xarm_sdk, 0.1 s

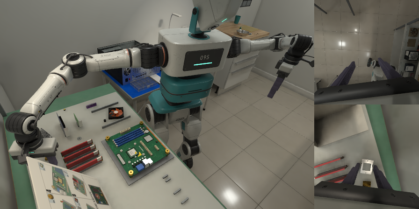R 295 -723 26, 1 -1 -100, -20 -98 0, 54. L 300 368 199, 0 0 -100, 45 -89 0, 90. Base. Camera 798 -516 703, -71 33 -63, 37 93 7
right.set_servo_cartesian([295.4, -723.4, 26.2, 179.7, -0.5, -11.5])
right.set_gripper_position(358)
left.set_servo_cartesian([299.7, 368.3, 198.7, -179.9, -0.2, 26.6])
left.set_gripper_position(595)
base.move(0.0, 0.0, 0.0)

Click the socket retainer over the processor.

right.set_servo_cartesian([295.8, -724.3, 25.9, 179.8, -0.6, -11.5])
